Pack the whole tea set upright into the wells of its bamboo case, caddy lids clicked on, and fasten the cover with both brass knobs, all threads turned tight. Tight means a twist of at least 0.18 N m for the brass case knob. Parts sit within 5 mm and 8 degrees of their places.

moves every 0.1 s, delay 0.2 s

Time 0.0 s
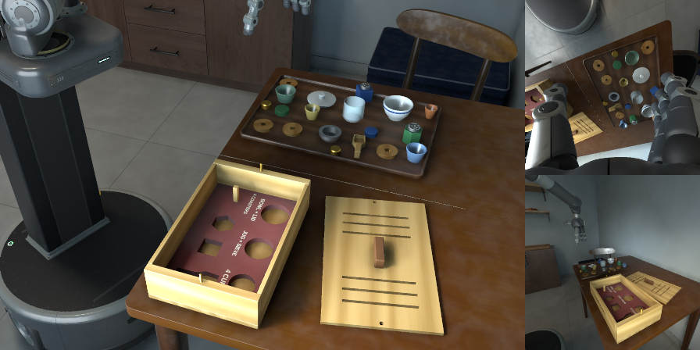C540 R510660594500600500566500575152t500408676i530590678m500590678r470590678e418560573

hold
Ri500503499r500503499
Ri500513494r500513494
Ri500520490r500520490
Ri500528483r500528483
Ri500522485r500522485
Ri500512491r500512491
Ri500506495r500506495
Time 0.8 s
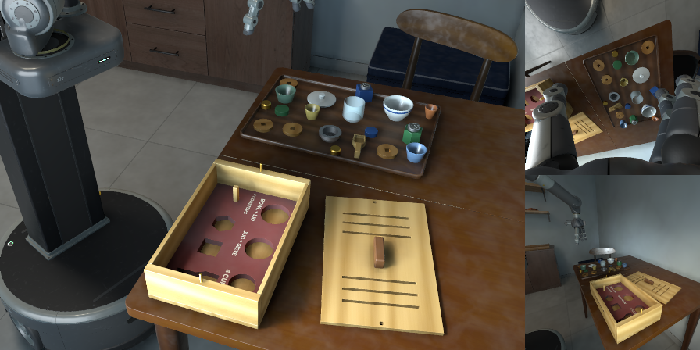C540 R510660594500600500566500575152t500407676i530615665m500590678r470615665e418560573

Ri500503497r500503497
Rt500501500m500499500
R499503499500505500500t500509500i500502498m500491500r500502498
R499508497500512500500t500512500m500488500
R498514495500521500500t500511500m500489500
R497520494500530500500t500509499m500490499
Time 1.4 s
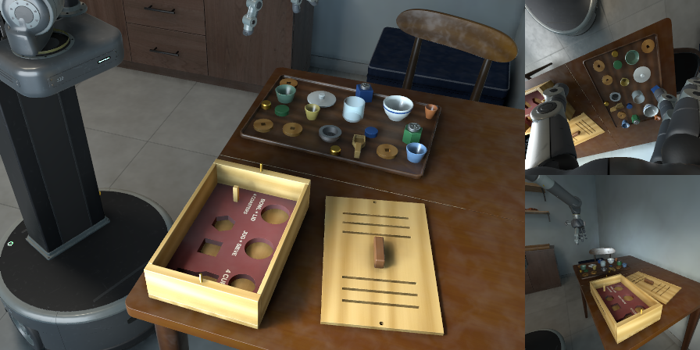C540 R509661593500600500570500571149t500412677i530621660m500584679r470621660e418560573

R497524493500537500500t500507499m500489499
R497527492500540500500t500507500m500489500
R497528491500542500500t500507500m500488500
R496528490500542500500t500507500m500488500
R496527491500542500500t500508500m500488500
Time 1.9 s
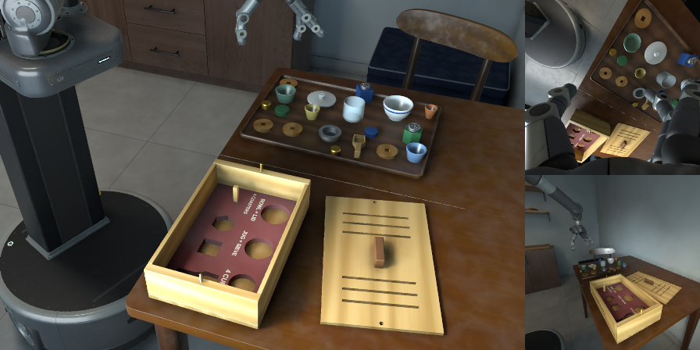C540 R508674590499600500599501514118t500425676i530622660m500567678r470622660e420562575

R497527491500542499500t500508500m500488500
R496527492500541499500t500509499m500488498
R496527491500541500500t500509499m500488493
R497527491500542500500t500509500m500488488
R497528491500542500500t500510500m500494492
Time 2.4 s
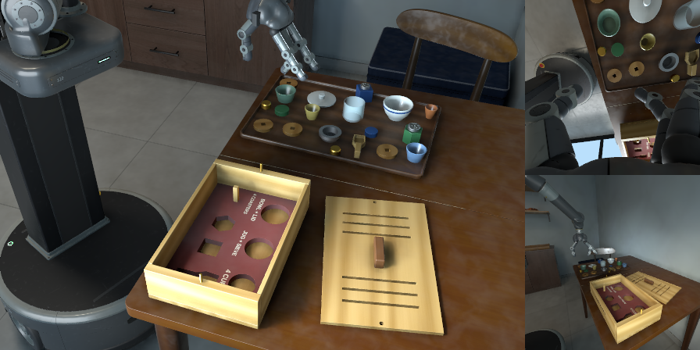C540 R506689585499600500579501438088t500436676i530622660m500548677r470622660e424565578

R496528491500542500500t500510500m500497494
R496528492500541499500t500510499
R496529492500539499500t500512491
R496531492500536500500t500511489
R498530493500529500500t500508499i500501499m500490497r500501499e514515513
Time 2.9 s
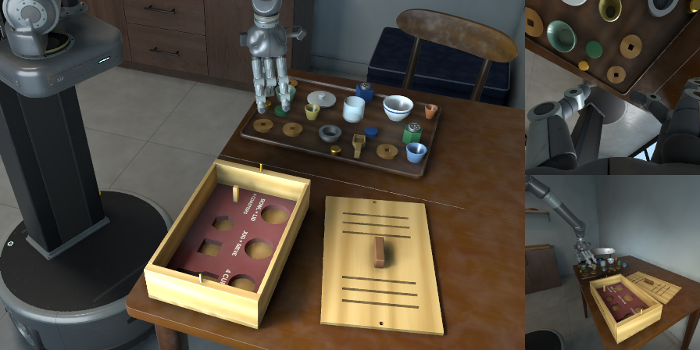C540 R504705580500600501511501401065t500450675i530622660m500538666r470622660e430570583

R498528495500521499500t500499501i500503497m500499500r500503497e513514511
R498523498499512499500t500502496e510511506
R499516499499505500500t500508496i500501499m500493498r500501499
R500509499500502500500t500500496i500504497m500503500r500504497
R500503500t500498497i500505496r500505496
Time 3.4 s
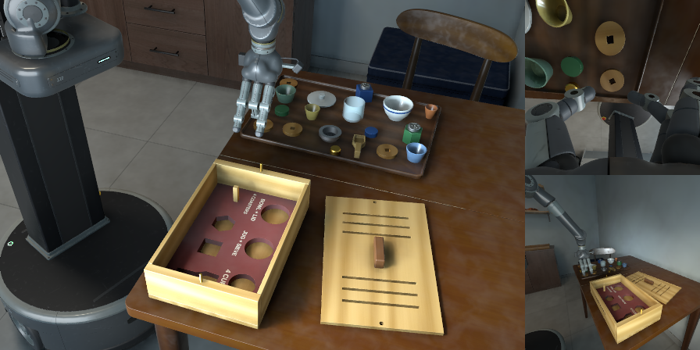C540 R503720577500600501469500405053t500460668i530621660m500536665r470621660e437577588

Rt500497498i500504496r500504496
R500500500m500503501
Ri500501499r500501499
Ri500504496r500504496
hold
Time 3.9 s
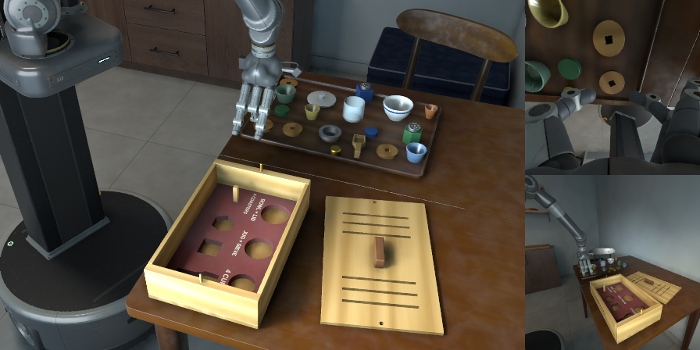C540 R503722577500600501468501405055t500460664i530622660m500538665r470622660e439578588

Ri500504497r500504497
hold
R500505500i500502498r500502498
R500514501500499500500
R500520501
R500520501500499500500
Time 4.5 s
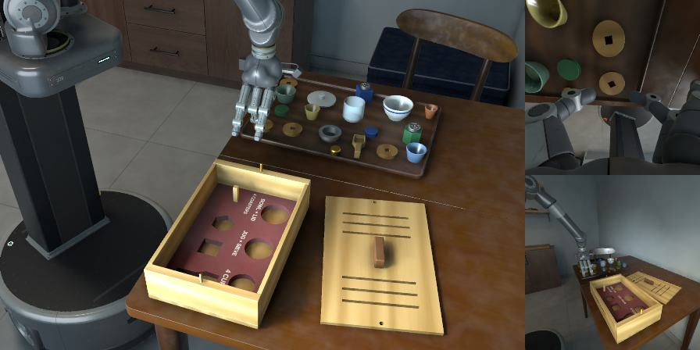C540 R504723577500600501468501405055t500460664i530625656m500538665r470625656e439579588

R500515500
R499510500
R500506500
hold
hold
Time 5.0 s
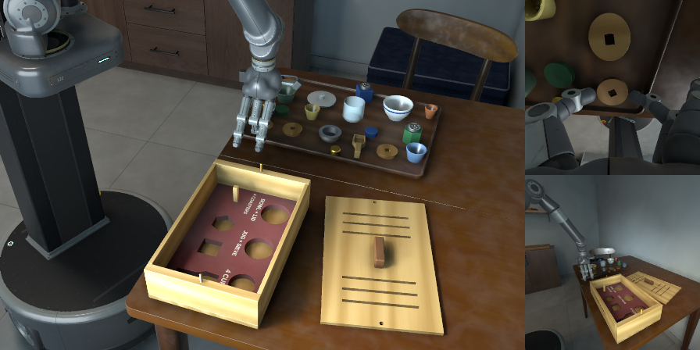C540 R503732578500600501469501405055t500460664i530625656m500538665r470625656e444584588

hold
R499500500t500502496m500495494
R499501500t500504494m500495495
R500502500t500504495m500495496
R500502500m500496499
R500501500m500499500
Rt500500504i500497502m500494498r500497502
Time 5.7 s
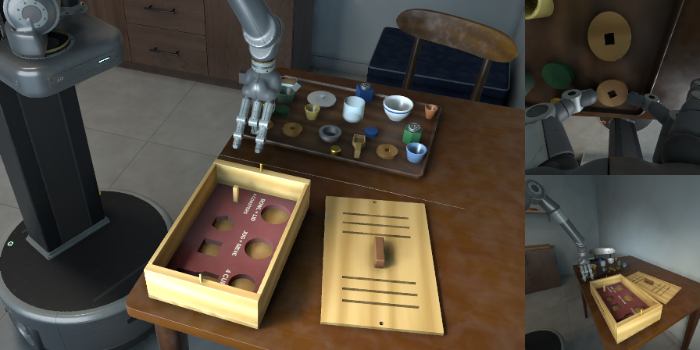C540 R503732578500600501469501405047t500464659i530625656m500533661r470625656e444585588

Ri500494505r500494505
Rt500501502i500493506m500493498r500493506
Rt500503499m500495499
R500501500i500495504r500495504
R500492500i500496503r500496503
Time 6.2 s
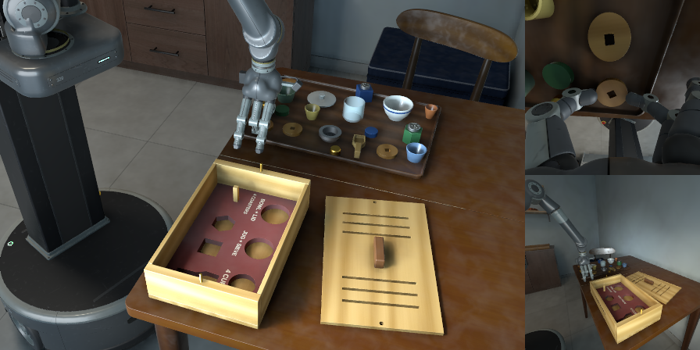C540 R504732578500600501469501405045t500463660i530620661m500531660r470620661e444585588

R499481498500499500500
R498466493500497500500
R497456485500494500500t500504498i500497502m500494498r500497502
R495456473500490500500
R493463461500485500500t500505498i500496503m500492498r500496503
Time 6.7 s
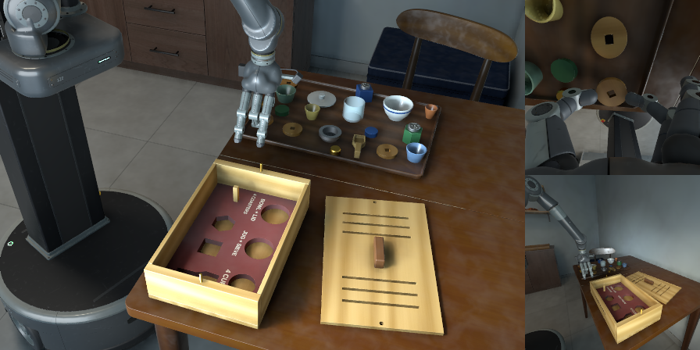C540 R503724576500600501471501404044t500463660i530615665m500531660r470615665e440580587

R491475451500481501500t500506497i500495503r500495503
R490486445500480501500i500495503m500491497r500495503
R489493443500479501500t500507496i500495503m500490496r500495503
R489497443500478501500i500496502m500488496r500496502
R489498442500478500500t500508496i500496503r500496503
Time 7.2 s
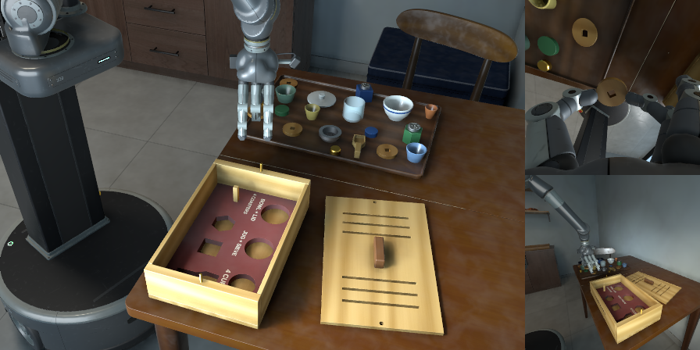C540 R499707554500600501500501400044t500464659i530609669m500531661r470609669e431569573

R489499442500478500500i500496502m500487495r500496502
R489499444500479500500i500496502m500486494r500496502
R490499447500480500500t500509496i500495502m500485494r500495502
R492501453499482500500i500496502m500484493r500496502
R492503457499484500500t500510496i500496502m500483493r500496502
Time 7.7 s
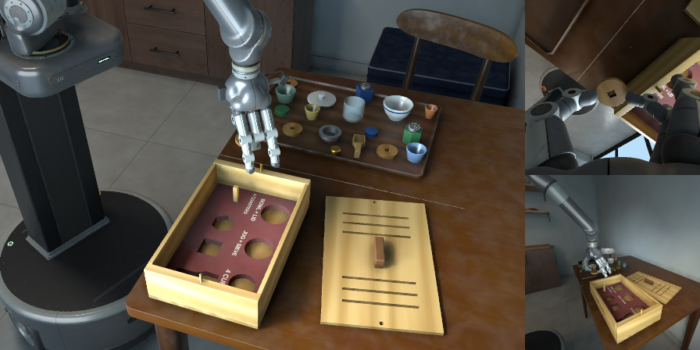C540 R494706522499600501541501409044t500464659i530603672m500531661r470603672e429570554

R493507464500486500500i500496502r500496502
R494509470500489500500
R496512479499492500500i500497502r500497502
R497513486499494500500
R498511493
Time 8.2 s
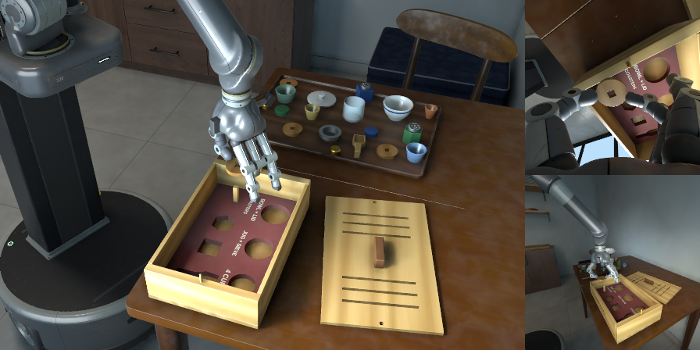C540 R490709500499600501566501425044t500464659i530597675m500531661r470597675e429574541

R499508497
R500504499
hold
hold
R500500501500499500500
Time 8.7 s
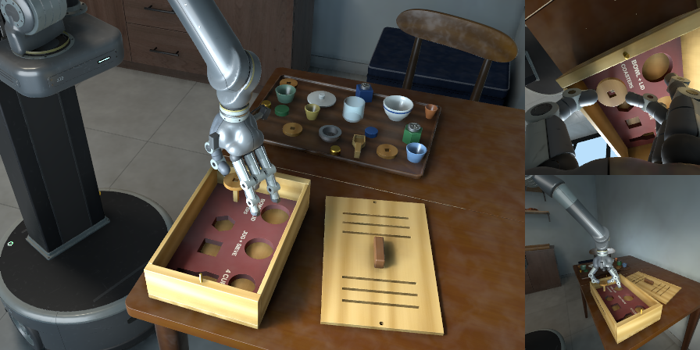C540 R489714496499600500570501429044t500464659i530595676m500531661r470595676e431577537

hold
hold
hold
R499501498500500499500
R499502497
R499504498
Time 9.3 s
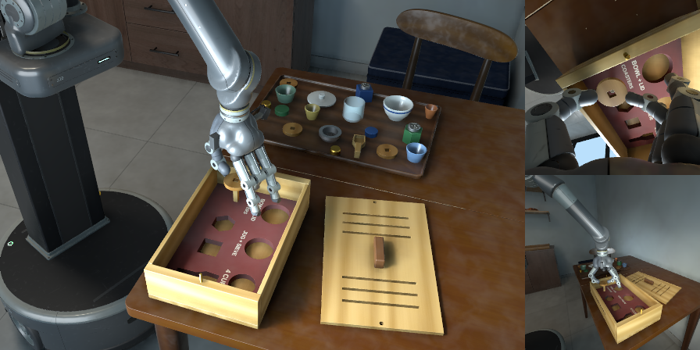C540 R489714496499600500571501429044t500464659i530595676m500531661r470595676e431577537

R500506500
R500507500
R500506500
R500505500
R500505500
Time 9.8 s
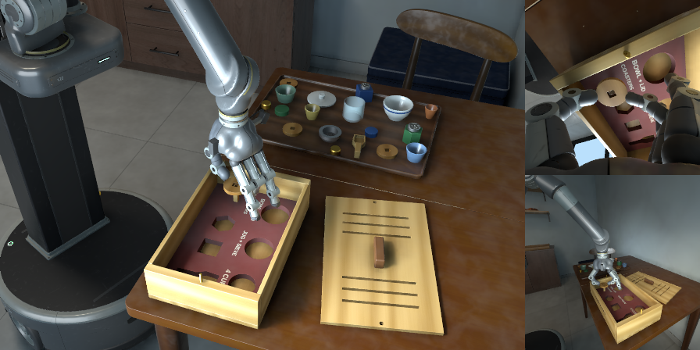C540 R489717495500600500571500429044t500464659i530595676m500531661r470595676e431578536

R499506500500501500500
R499507500501501500500
R499508501501501500500
R499509501501501500500
R499510501500501500500
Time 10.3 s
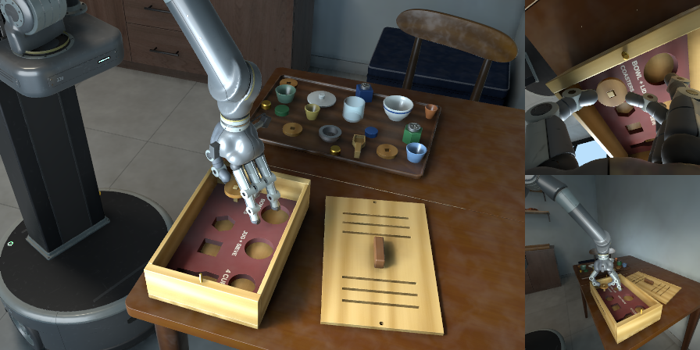C540 R489719495499600502569502428044t500464659i530595676m500531661r470595676e433580535

R499511501
R499509501499500499500
hold
hold
hold
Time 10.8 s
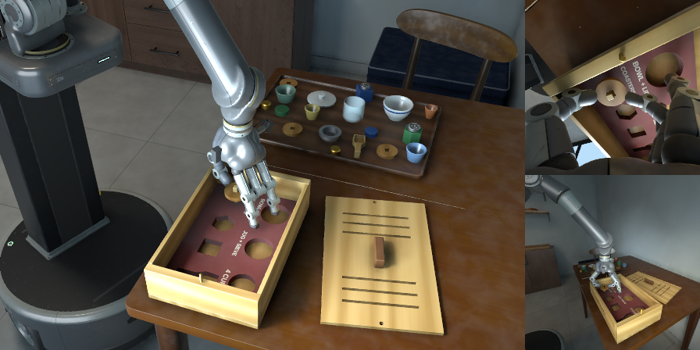C540 R489721495496600504568506427044t500463659i530595676m500530660r470595676e435583534

Rt500505498m500492497
Rt500499500m500499500
Rt500498502m500501500
R498505501t500497504m500503500
Rt500496506m500504500
hold
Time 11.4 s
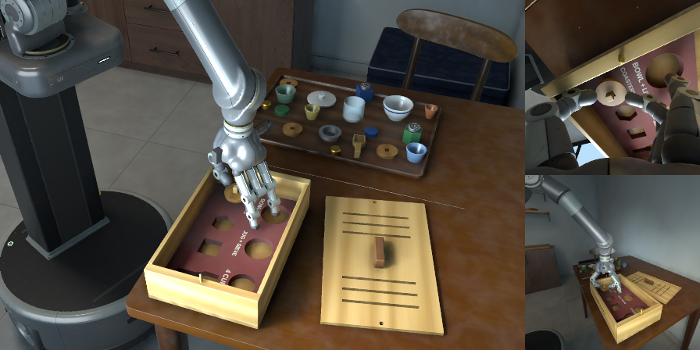C540 R490721495496600504568506427044t500463660i530595676m500531661r470595676e435583533

Rt500496504
Rt500494503
R497498501t500496500
R497489501t500495499
R497477501t500499496
R498468500t500498496
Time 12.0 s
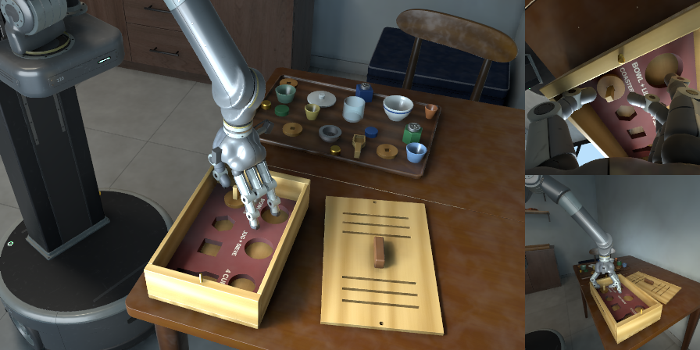C540 R489721495497600504568505427051t500460666i530595676m500534661r470595676e435583534

R500465500t500501497i500507497m500503503r500507497
R501465500499499499500t500502498i500517491r500517491
R500471500498499499500i500517490r500517490
R500479500498500499500i500514491r500514491
R500488500i500511492r500511492
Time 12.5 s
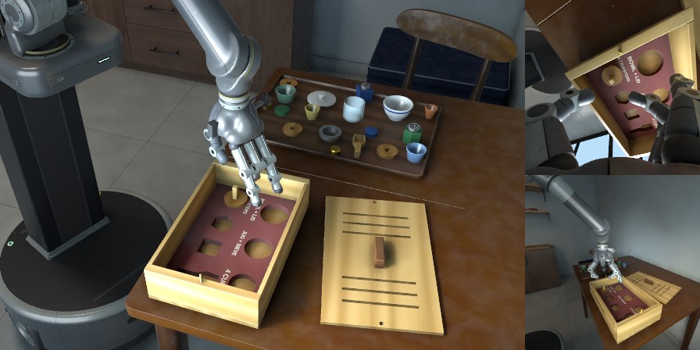C540 R489703495499600502569502427054t500460661i530606671m500537663r470606671e427573538

R500495500i500511491r500511491
Ri500508493
Rr500505496
Ri500505496r500505496
B502500503
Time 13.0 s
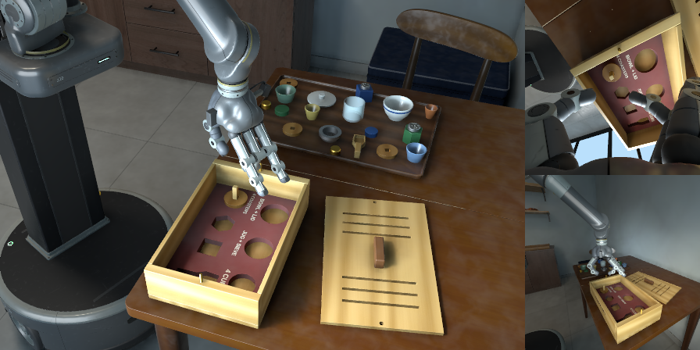C540 R489699496500600500569500427053t500461661i530620661m500537664r470620661e424570541

B507500511
B515500523
Rr500502498 B524501536
B531501547
R501501501 B537502555
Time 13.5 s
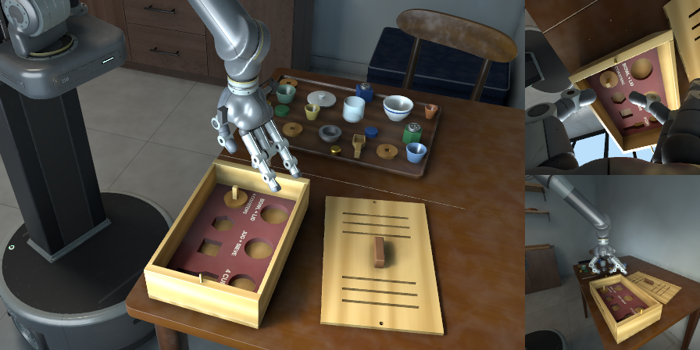C540 R496699499500600500572500431053t500461661i530625657m500537664r470623659e428570541

R501500501 B542502563
B546503569
Rr500503497 B549503573
B550504575
B550504575
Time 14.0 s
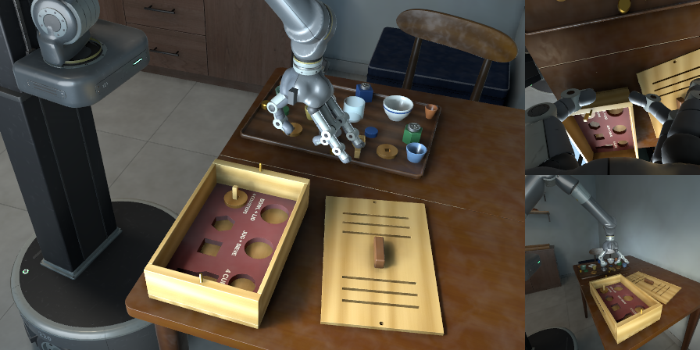C540 R530699521500600500586500450053t500461661i530625657m500537664r470623659e453570545

B549504573
B546503568
B543503562
B537502555
B531502546
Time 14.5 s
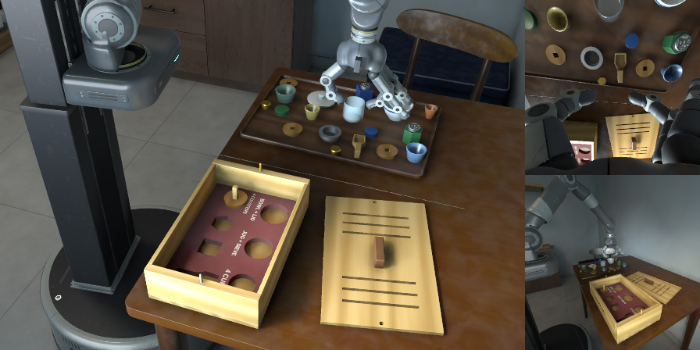C540 R563699557499600500597501475053t500461661i530625657m500537664r470622659e481570558

B524501535
R499499499 B516501523
B508501512
R499499498
hold
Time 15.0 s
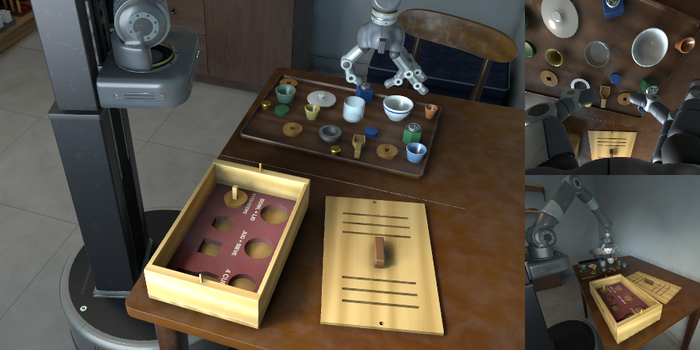C540 R575699577499600500599501489053t500461661i530625657m500537664r470622659e496570569

hold
hold
R493502502500508500500t500504497m500496497r500502498 B500500500
R484504505500518500500t500503500i500499501m500495499
R475505509500529500500t500502498i500500499m500497497
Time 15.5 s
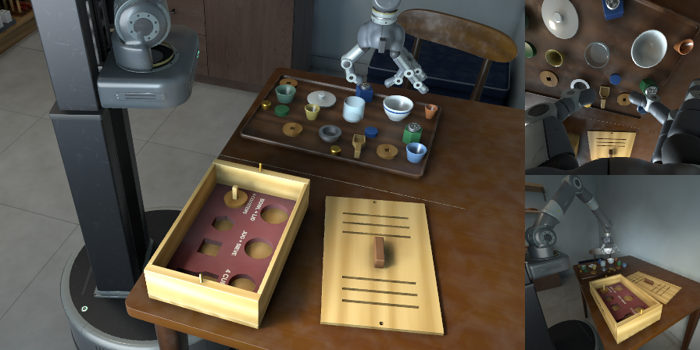C540 R575699577500600500599500488053t500461661i530625657m500537663r470622659e497570569

R467507511500538500500t500502500i500499501m500496499r500502498
R462509512500543500500t500505499i500495504m500491497r500499501
R460510513500546500500t500501499i500501500m500498499r500503497
R460510514500546500500m500503500r500505496
R460510514500546500500
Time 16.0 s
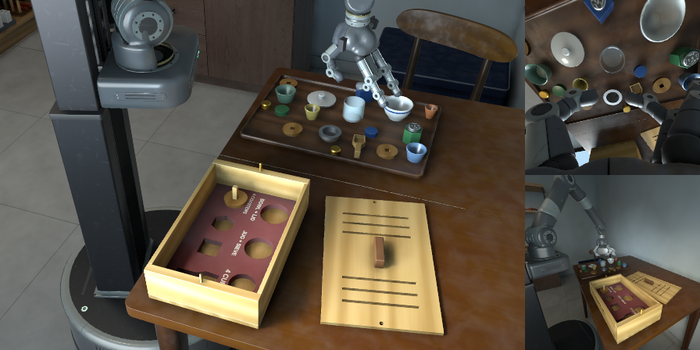C540 R558703582500600500570500429040t500466659i530622659m500529660r470620661e488566576

R460509513500547501500m500503500
R459509513500547501500r500501499
R460510513499547500500
R460511513499546500500
R463513513500544500500
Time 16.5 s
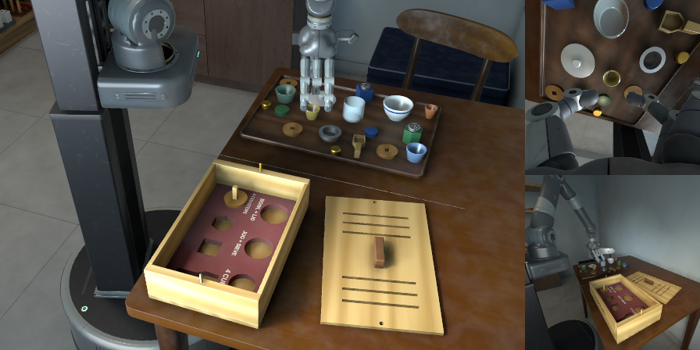C540 R536708590500600500488500401044t500465658i530624657m500533660r470625657e476561585

R466516511500540501500
R473520508500531501500
R481521506500522500500
R489518503500512500500
R495513501500505500500
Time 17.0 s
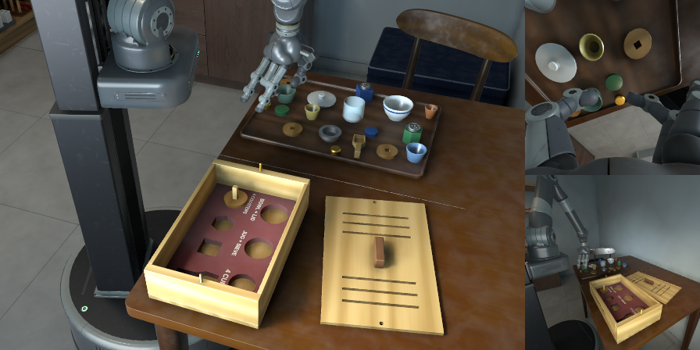C540 R518717595500600500425500434044t500465658i530624657m500533660r470625657e468562596

R498507500
hold
hold
hold
hold
R502502500
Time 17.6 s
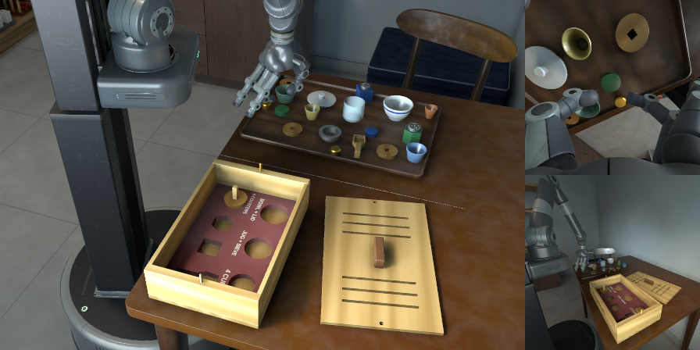C540 R515722596500600500420500440044t500465658i530624657m500533660r470625657e471565599

R504504500
R503507500
R501510500
R501512500
R501514500
R500514500
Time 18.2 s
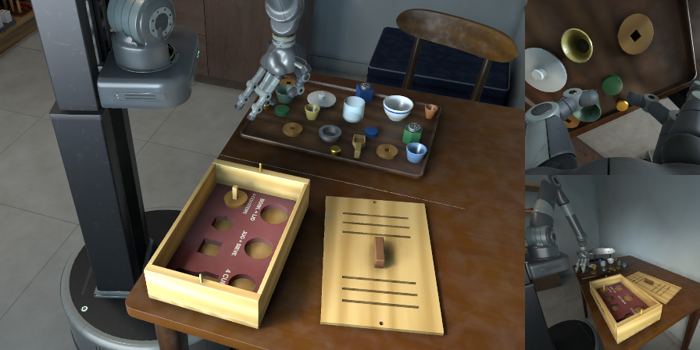C540 R516725596500600500420500440044t500465658i530624657m500533660r470625657e474567600

R499513500
R499509500
R500506499
R500503500
hold
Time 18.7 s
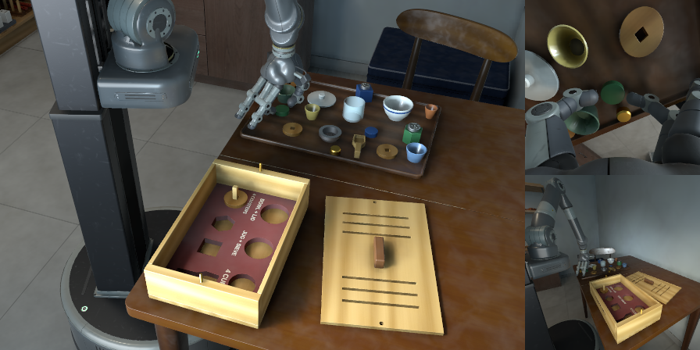C540 R517732596500600500420500440044t500465658i530624657m500533660r470625657e481571601

hold
Rt500506500m500496500
Rt500507500m500495500
hold
Rt500499500m500499500
Rt500505497i500497502m500489495r500497503
